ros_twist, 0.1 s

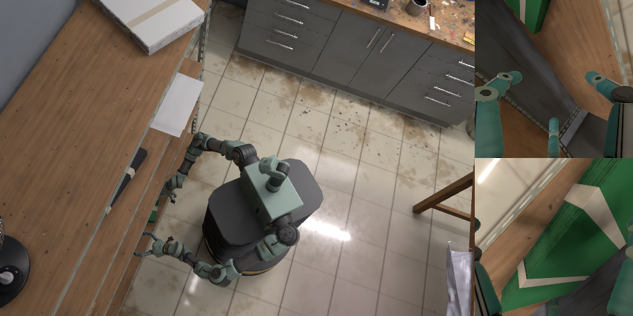R 423 -421 57, 42 -20 -88, 80 -38 47, 142, tips 0 -109 127, 95 55 129, -95 55 129. L 623 -111 240, 61 -53 -58, -37 45 -81, 111, tips 0 63 147, 55 -32 147, -55 -32 146. Camera 685 404 2428, -31 -32 -89, -88 45 15

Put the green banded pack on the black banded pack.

right_twist: {linear: {x: 0.058, y: -0.015, z: -0.069}, angular: {x: 0.01, y: 0.01, z: 0.26}}
right_gripper: {position: 0.142}
right_thumb: {thumb_x: 0.000, thumb_y: 0.000, thumb_z: 0.000}
right_index: {index_x: 0.000, index_y: 0.000, index_z: 0.000}
right_middle: {middle_x: 0.000, middle_y: 0.000, middle_z: 0.000}
left_twist: {linear: {x: 0.000, y: 0.000, z: 0.000}, angular: {x: 0.00, y: 0.00, z: 0.00}}
left_gripper: {position: 0.110}
left_thumb: {thumb_x: 0.000, thumb_y: 0.000, thumb_z: 0.000}
left_index: {index_x: 0.000, index_y: 0.000, index_z: 0.000}
left_middle: {middle_x: 0.000, middle_y: 0.000, middle_z: 0.000}
